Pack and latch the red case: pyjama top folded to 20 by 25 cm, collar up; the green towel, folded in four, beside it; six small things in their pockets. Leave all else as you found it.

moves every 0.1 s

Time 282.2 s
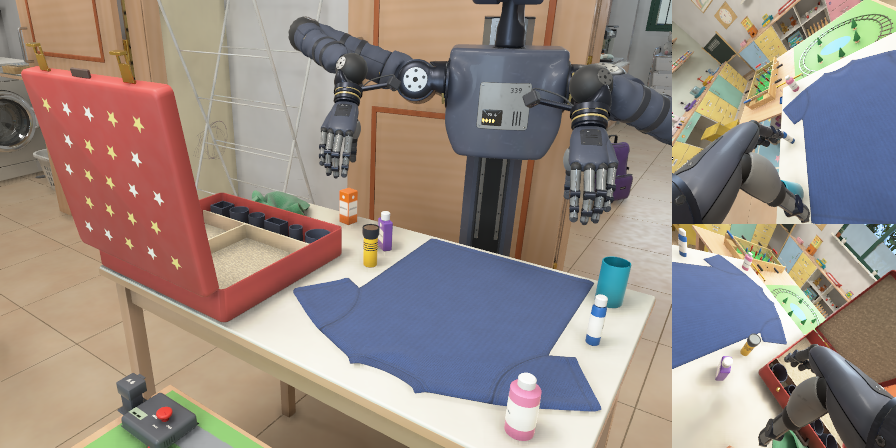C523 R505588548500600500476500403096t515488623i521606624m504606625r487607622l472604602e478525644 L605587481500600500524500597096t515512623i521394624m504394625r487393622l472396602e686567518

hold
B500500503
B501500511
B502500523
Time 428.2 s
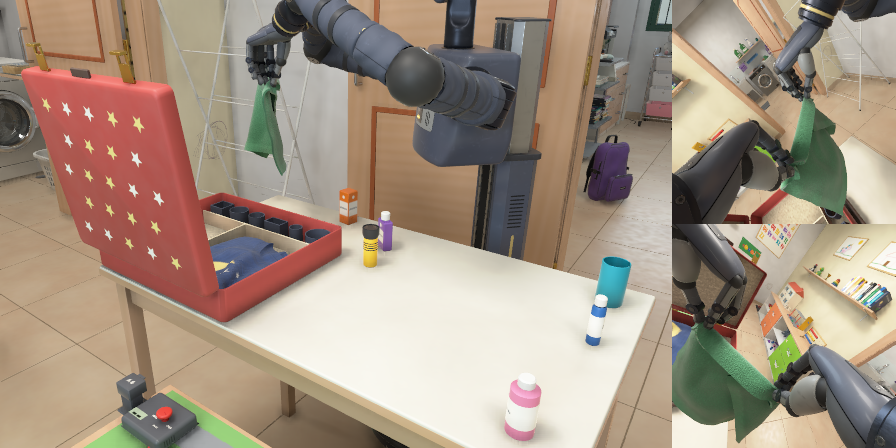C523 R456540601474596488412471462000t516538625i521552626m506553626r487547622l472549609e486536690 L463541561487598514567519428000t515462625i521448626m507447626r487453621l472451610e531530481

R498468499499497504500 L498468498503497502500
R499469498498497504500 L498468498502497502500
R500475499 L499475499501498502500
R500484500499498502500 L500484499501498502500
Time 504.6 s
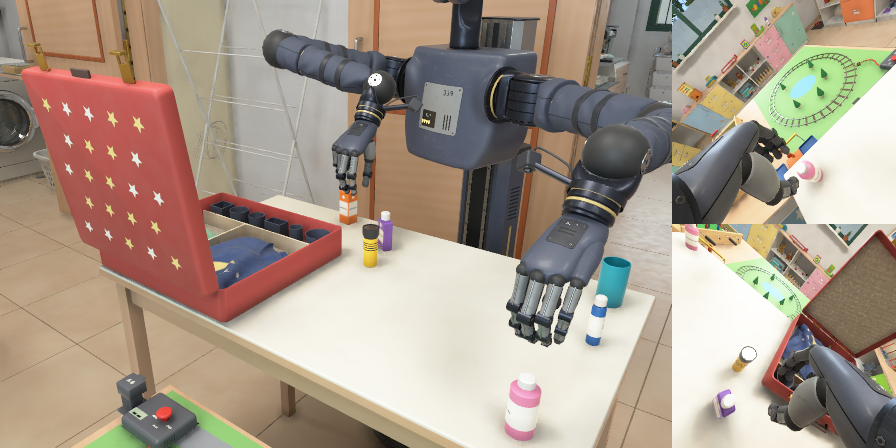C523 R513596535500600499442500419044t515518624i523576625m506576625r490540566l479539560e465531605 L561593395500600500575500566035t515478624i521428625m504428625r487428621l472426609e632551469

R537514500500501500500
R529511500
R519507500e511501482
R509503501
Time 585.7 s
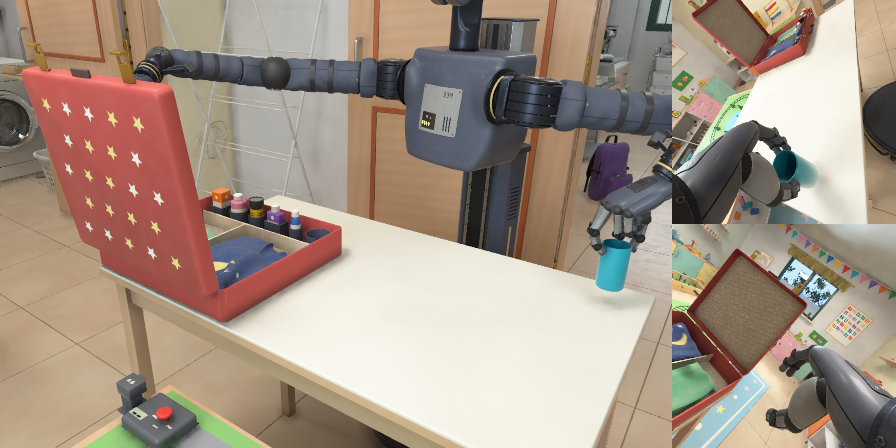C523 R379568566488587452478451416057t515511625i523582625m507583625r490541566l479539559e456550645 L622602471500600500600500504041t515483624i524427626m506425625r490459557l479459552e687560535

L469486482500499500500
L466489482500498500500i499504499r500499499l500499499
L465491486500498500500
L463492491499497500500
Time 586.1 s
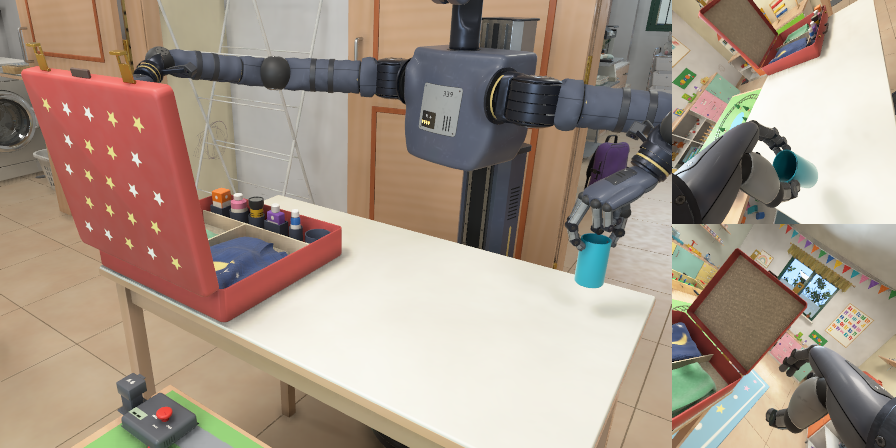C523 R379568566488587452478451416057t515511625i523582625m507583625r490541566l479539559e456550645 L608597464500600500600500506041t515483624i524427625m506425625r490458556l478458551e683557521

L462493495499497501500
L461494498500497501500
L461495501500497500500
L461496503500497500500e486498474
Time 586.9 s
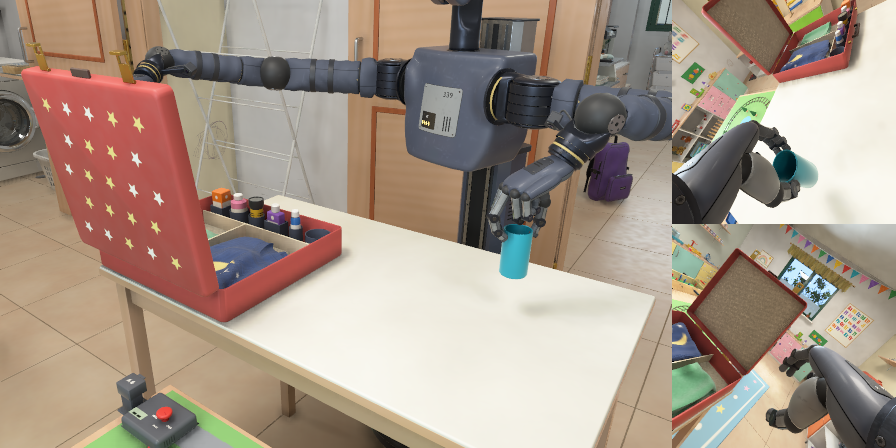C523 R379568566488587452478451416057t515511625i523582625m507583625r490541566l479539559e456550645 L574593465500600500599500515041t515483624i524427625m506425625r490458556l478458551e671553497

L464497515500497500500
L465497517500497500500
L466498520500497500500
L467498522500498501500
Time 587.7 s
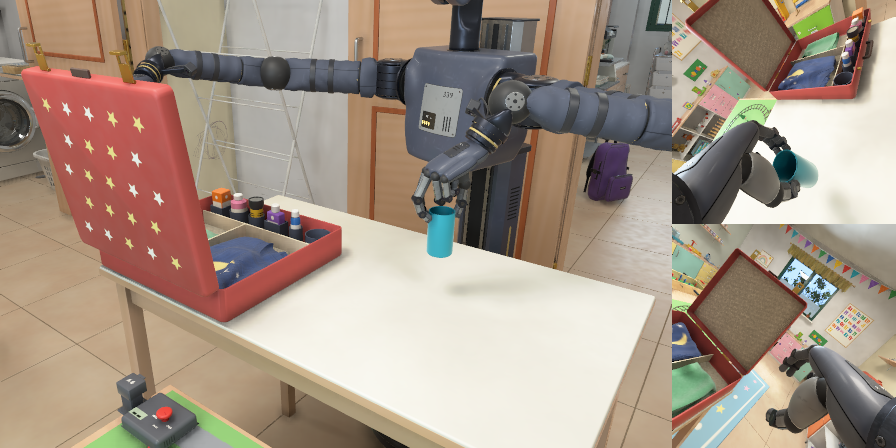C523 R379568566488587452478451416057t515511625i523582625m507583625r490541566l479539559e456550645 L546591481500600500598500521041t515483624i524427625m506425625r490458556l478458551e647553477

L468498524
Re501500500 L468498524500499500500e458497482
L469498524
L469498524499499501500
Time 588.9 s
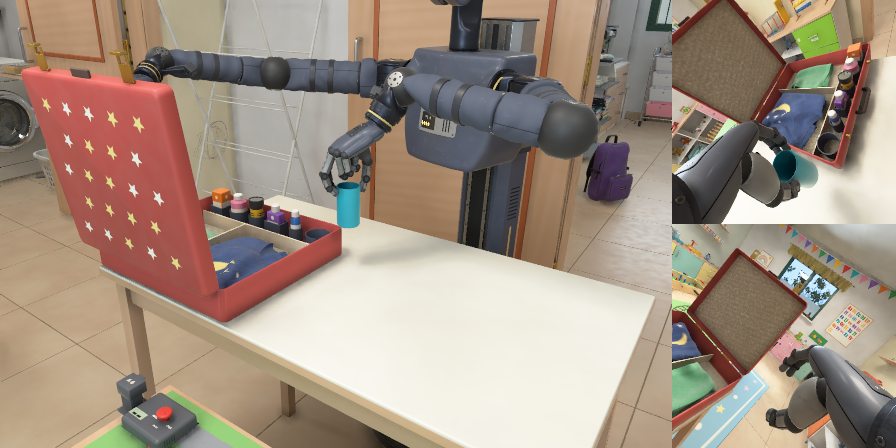C523 R378568566488587452478451416057t515511625i523582625m507583625r490541566l479539559e456550645 L503589513500600500597500526041t515483624i524427625m506425625r490458556l478458551e588550467

L471507525
L473513524
L478515521
L484512515
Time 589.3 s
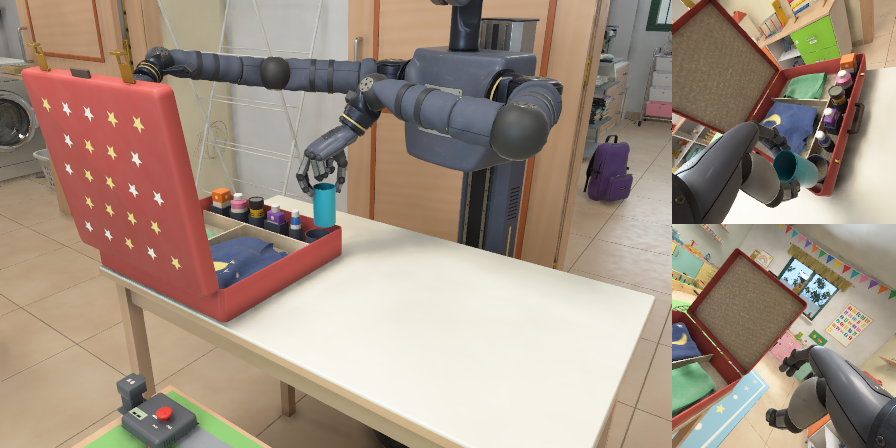C523 R378568566488587452478451416057t515511625i523582625m507583625r490541566l479539559e456550645 L491594524500600500596500526041t515483624i524427625m506425625r490458556l478458551e572552472

L491507509
L497503504
hold
hold
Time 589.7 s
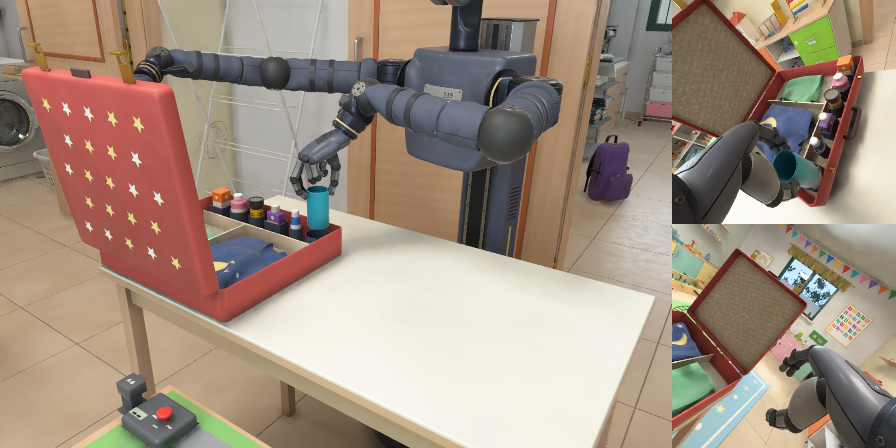C523 R379568566488587452478451416057t515511625i523582625m507583625r490541566l479539559e456550645 L489596526500600500596500526041t515483624i524427625m506425625r490458556l478458551e569553474

L500501500
L500503500
L500505500
L500505499
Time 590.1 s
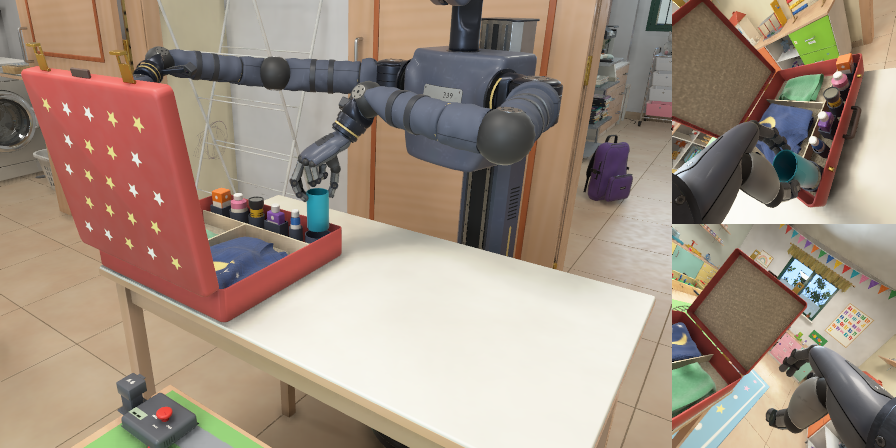C523 R378568566488587452478451416057t515511625i523582625m507583625r490541566l479539559e456550645 L489597526500600500596500526041t515483624i524427625m506425625r490458556l478458551e569554474

L499505499t499491499i500504499m500506498r500499500
L499505500
L500506501
L501506500
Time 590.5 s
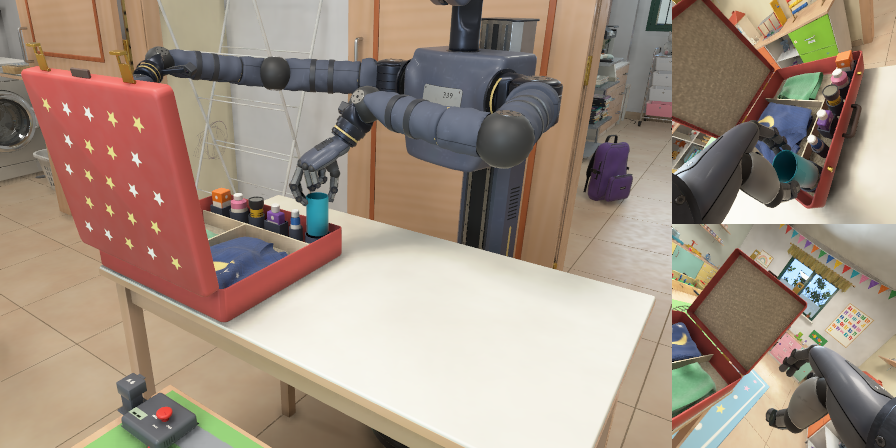C523 R378568566488587452478451416057t515511625i523582625m507583625r490541566l479539559e456550645 L488600526500600500596500526041t514483624i524427625m506426625r490457556l478458551e569555474

L501506500e500498500
L500505500e499498501
L500505500
L500505500
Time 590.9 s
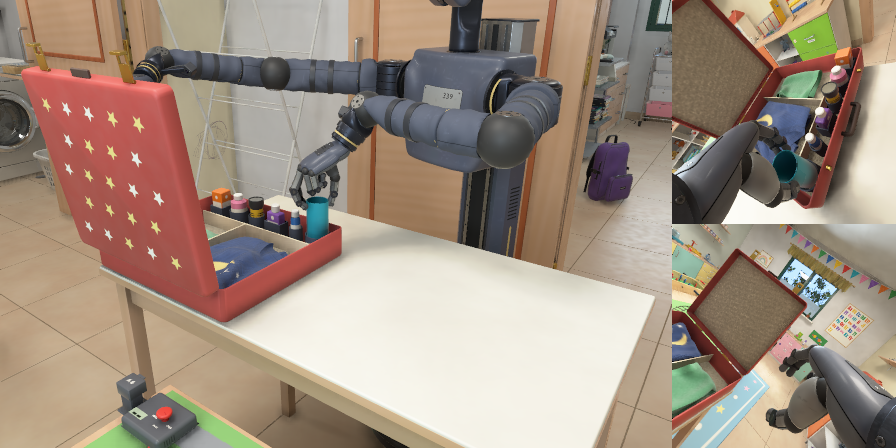C523 R378568566488587452478451416057t515511625i523582625m507583625r490541566l479539559e456550645 L488602526500600500596500526041t514483624i524427625m506426625r490457556l478458551e569555474

L501506500
L500505500t501491499
L500506500
L500506500
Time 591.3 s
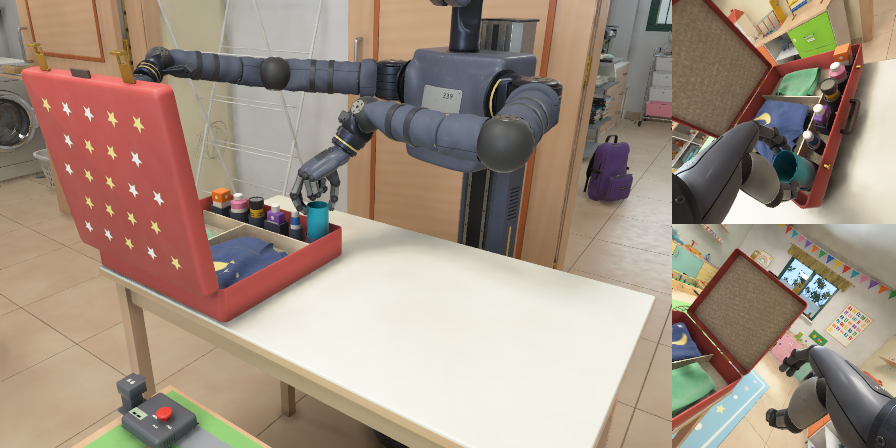C523 R378568566488587452478451416057t515511625i523582625m507583625r490541566l479539559e456551645 L488605526500600500596500526041t514483624i524427625m506426625r490457556l478458551e569557474

L500505500
L500505500
L500506500
L500506500
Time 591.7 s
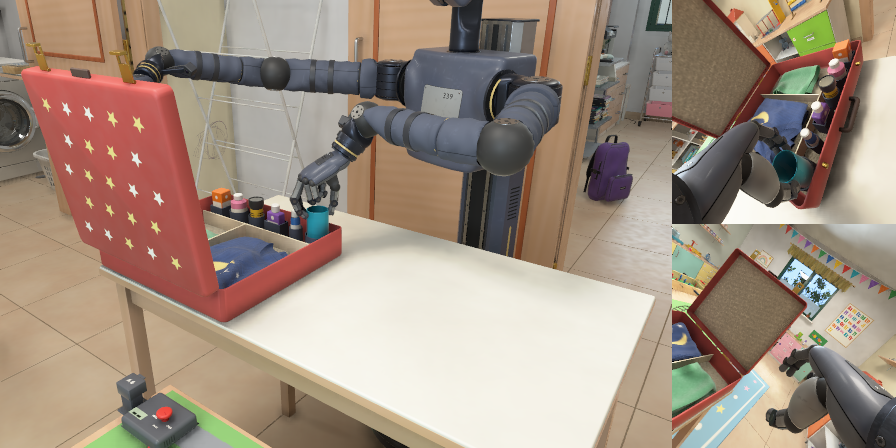C523 R378568566488587452478451416057t515511625i523582625m507583625r490541566l479539559e456551645 L488607526500600500596500526041t515483624i524427625m506426625r490457556l478458551e569559474

L500505500
L501505500t502490499
L501505500
L500506500
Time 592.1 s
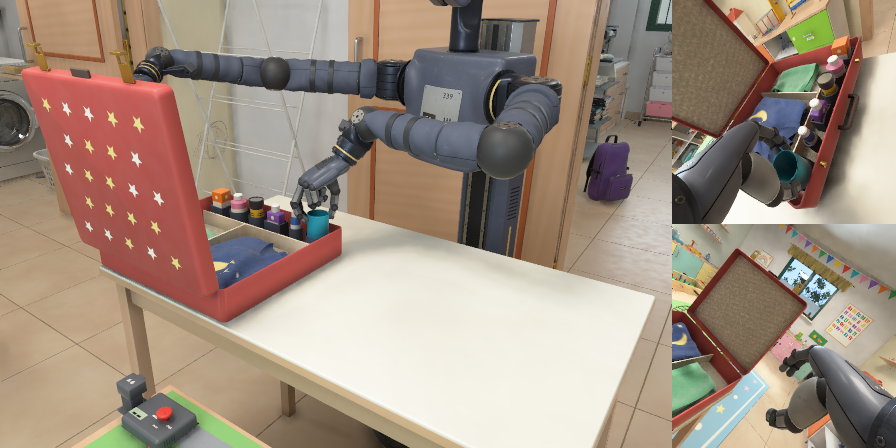C523 R378568566488587452478451416057t515511625i523582625m507583625r490541566l479539559e456551645 L488610526499600500596501526041t516483624i524427625m506426625r490457556l478458551e569560474

L500506500
L500506500
L500505500
hold
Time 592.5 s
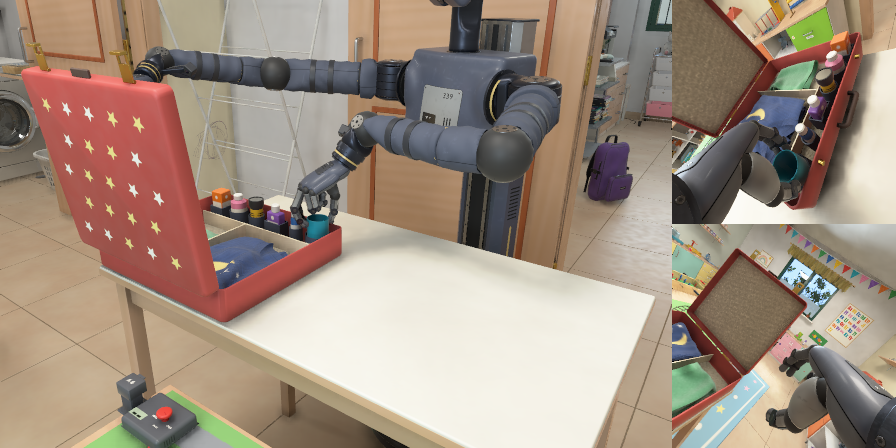C523 R378568566488587452478451416057t515511625i523582625m507583625r490541566l479539559e456551645 L488612526500600500596500526041t516483624i524427625m506426625r490457556l478458551e569562474

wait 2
Lt500495500i500502500m500502500
Lt501500500i500501500m500501500
Lt500501500i500498500m500498500
Lt500503500i500497500m500497500
Lt500504500i500496500m500496500
Lt500505500i500493500m500495500r500501502l500501501
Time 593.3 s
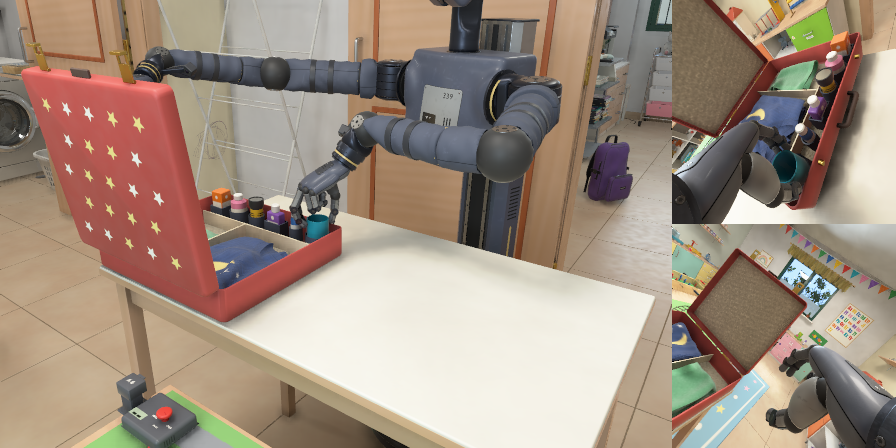C523 R378568566488587452478451416057t515511625i523582625m507583625r490541566l479539559e456551645 L488612526499600500596500526047t516486625i524424625m506423625r490457556l478458551e569562474

Lt500503500m500496500r500500504l501502505
Lt499501500m500497500r500501503l500501503
Lr500502506l501502506
Lm500499500r500502505
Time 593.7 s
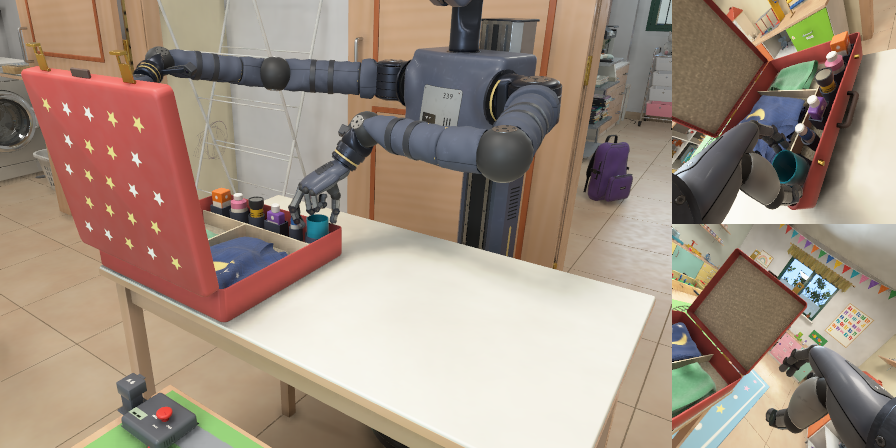C523 R378568566488587452478451416057t515511625i523582625m507583625r490541566l479539559e456551645 L488612526499600500596500526055t515489625i524419625m506419625r490458560l478460555e569562474

Lt500499500r500500504
Lr500500502l500500502
Lr500500502
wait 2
Rt500499500i500502501
Rt500494500i500507501m499504500r500500503l500500501
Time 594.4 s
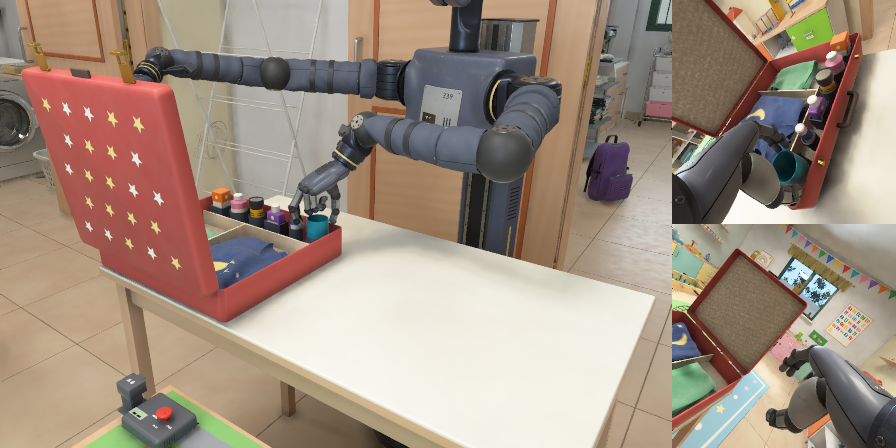C523 R378568566488587452478451416057t515511625i524583625m507583625r490541566l479539559e456551645 L488612526499600500596500526055t515488625i524419625m506418625r490459566l478461559e569562474

Rt500486500i499513501m499511501r499501525l502496512
Rt500481499i498519499m498519501r497526550l499510539
Rt500482498i498514499m498519500r496552552l494541548
Ri498509498r498564530l490564531
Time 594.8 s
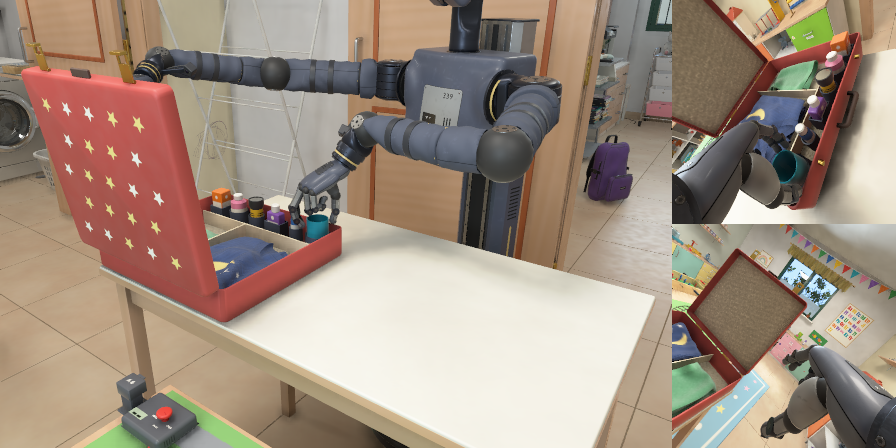C523 R378568566488587452478451416089t515495624i522600626m505597627r489549605l480538586e456551645 L488612526499600500596500526055t515488625i524419625m506418625r490459566l478461559e569562474

Rr500538508l494554507
Rr501518498l498529493
Rr500508498l501512494
R501498498500502500500t500513502i500492501m500492500r500496499l501496502 L500498500
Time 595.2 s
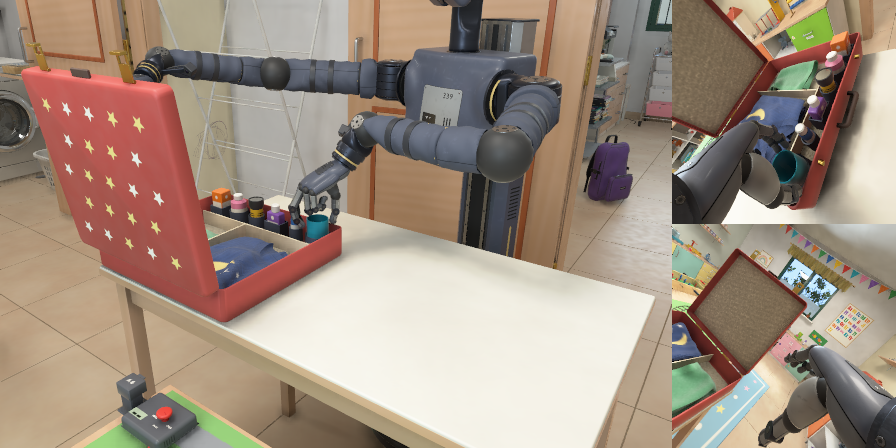C523 R378568566488587452478451416096t515487623i521605624m504606626r487603622l472600605e456551645 L488612526499600500596500526055t515488625i524419625m506418625r490459566l478461559e569562474

R504495494500506500500t500516502i500488501m500488500r500490499 L500495500
R507492489500510500500t500514501i500487501r500489500l500491504 L500490500
R510489485500513500500t500503500i500496500m500491500r500495500l500496502 L501487500
R511488483500514501500t500502500i500496500m500496500r500496500l500497501 L501486500
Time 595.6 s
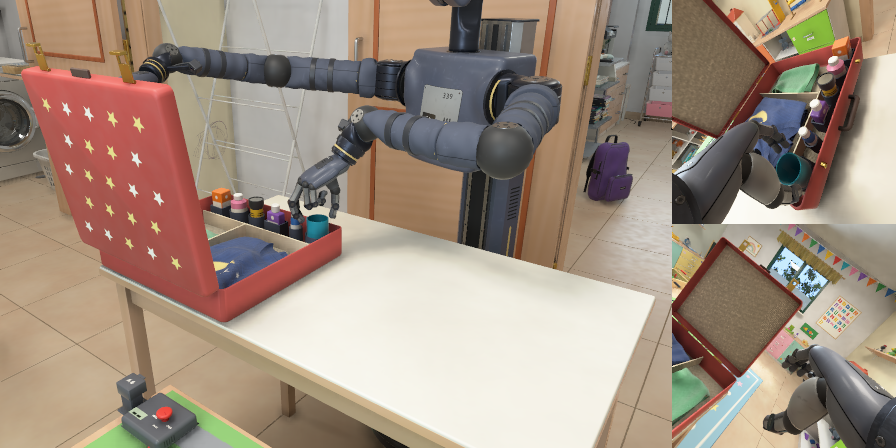C523 R381565562482587455467451419075t515503625i521592626m504594626r487593622l472593608e457549651 L488608526499600500596501526055t515488625i524419625m506418625r490459566l478461559e569560474

R511489482499515501500i500501500m500501500 L501487500
R510489482499515500500t500506500i500499500m500501500 L501487499
R511488482499515500500t500501500i500499500m500498500 L503488499
R511488482500515500500t500501500i500499500m500498500e505468495 L507489497e506490498
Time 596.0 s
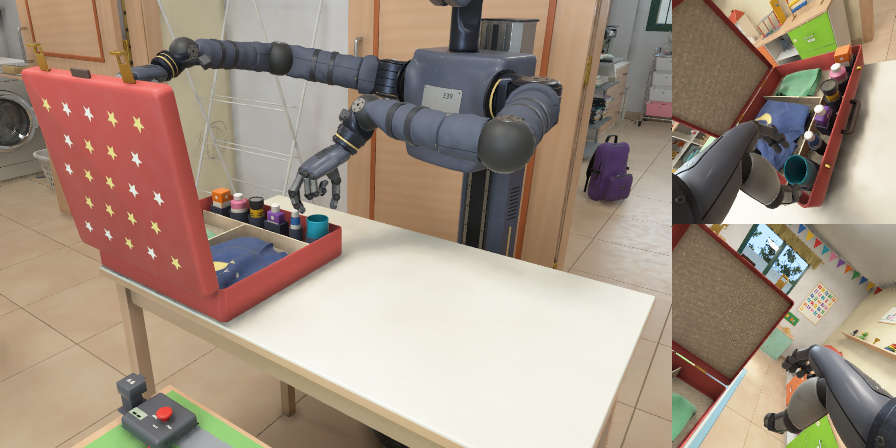C523 R385560554471587459450450429071t515506625i521591626m504593626r487590621l473589609e458539654 L489603526499600500596501526055t515488625i524419625m506418625r490459566l478461559e570557473

R511489482500515500500t500498500i500499500m500497500e505468490 L511489495
R510488483500515500500t500502500m500501500e504474487 L515489493
R510489483500515499500t500507500i500498500m500499500e503482484 L518490493
R508490485499513500500e502488485 L516492493
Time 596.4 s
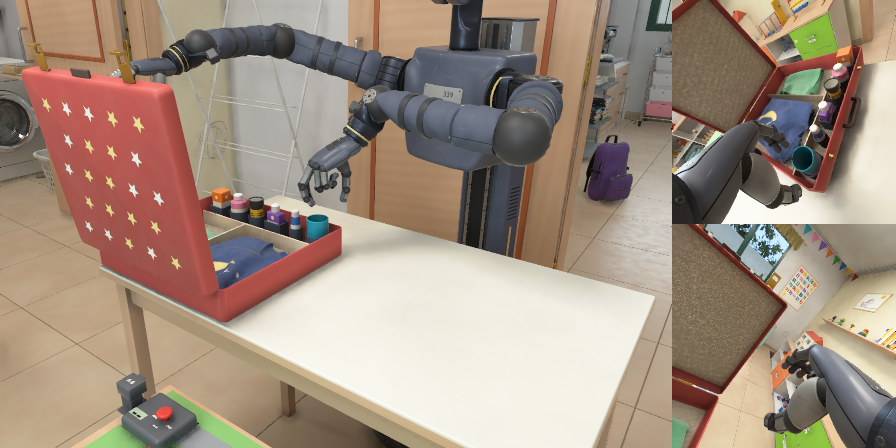C523 R389556547463587467436450441069t515507625i521590626m504591626r487590621l473589609e460528648 L495598523499600500596501526055t515488625i524419625m506418625r490459566l478461559e575553471

R505493489499510500500t500499500i500501500 L512495495
R503495494500506500500t500494500i501500500 L508497497500500499500
hold
Ri500499500
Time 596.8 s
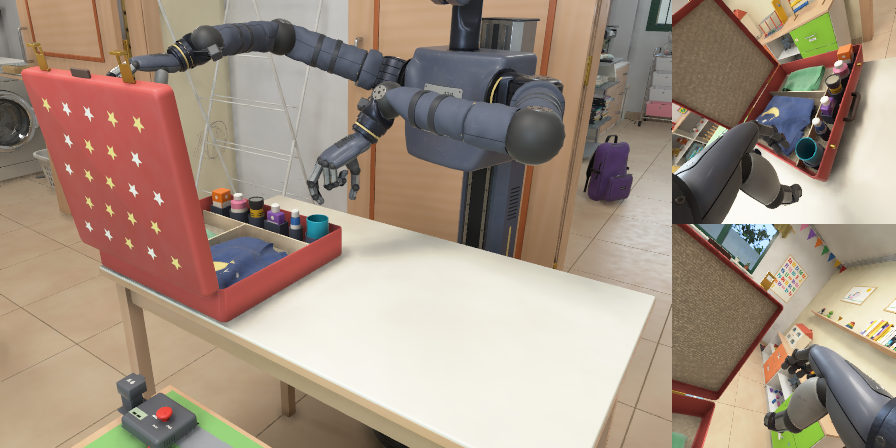C523 R391553544460587470431450448070t515505625i521590626m504590626r487590621l473589609e461526645 L499597521500600500596500526055t515488625i524419625m506418625r490459566l478461559e579553469

hold
hold
R500499500 L500498500
R500493500e500493500 L500493500e499494500
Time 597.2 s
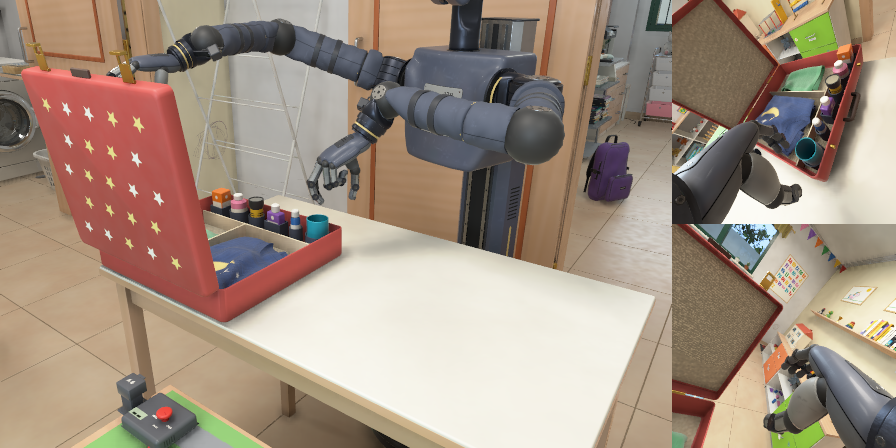C523 R391553544460587470431450448071t515504625i521589626m504590626r487590621l473589609e461526645 L499597522500600500596500526055t515488625i524419625m506418625r490459566l478461559e579553469

R500486500e500485500 L500486500e500487500
R501479500e500479500 L500480500e500480500
R501475500e500477500 L501475500e500476500
R500472500e501476500 L500472500e500475500
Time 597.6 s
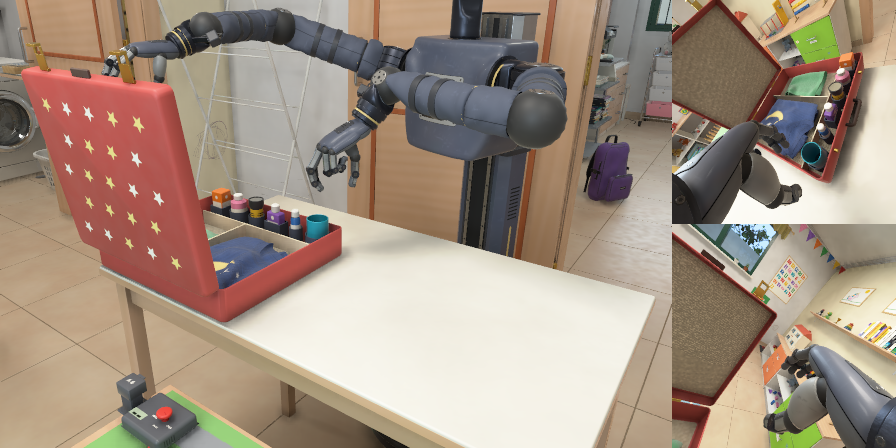C523 R391545544460587470431450448071t515504625i521589626m504590626r487590621l473589609e461518645 L499588522500600500596500526055t515488625i524419625m506418625r490459566l478461559e579545469

R500475500e500478500 L500475500e499477500
R500478500e500478500 L500478500e499478500
R500478500e500478500 L500478500e500478500
R500478500e500478500 L500479500e500479500
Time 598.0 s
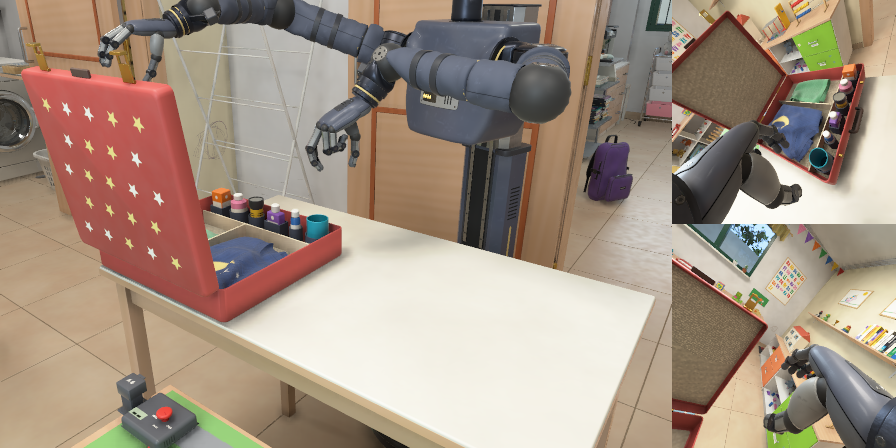C523 R390534544460587470431450448071t515504625i521589626m504590626r487590621l473589609e461508644 L498578521500600500596500526055t515488625i524419625m506418625r490459566l478461559e579535469

R501478500e500478500 L501478500e500478500
R501479500e500479500 L501479501e500478500
R500481500e500480500 L500480500e500480500
R500482500e500481500 L500481500e500481500
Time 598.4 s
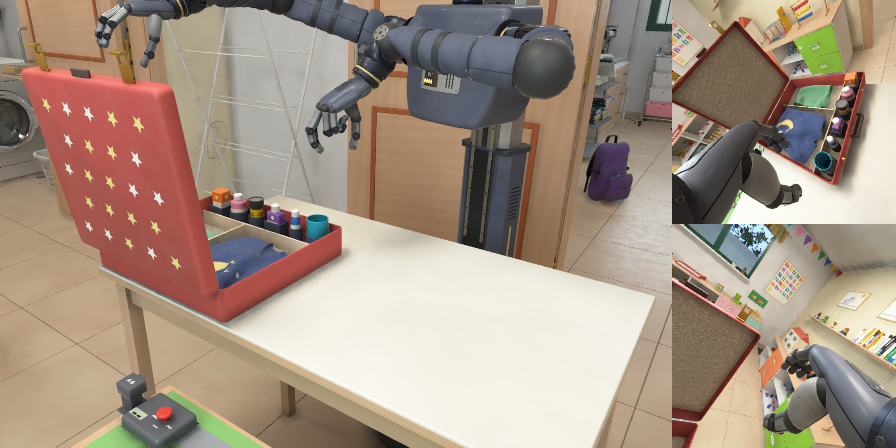C523 R391526544460587470431450448071t515504625i521589626m504590626r487590621l473589609e461499644 L499569522500600500596500526055t515488625i524419625m506418625r490459566l478461559e579525469

R500485500e499482500 L500485500e500483500
R500491500e499487501 L500492500e500488500
hold
L500500500
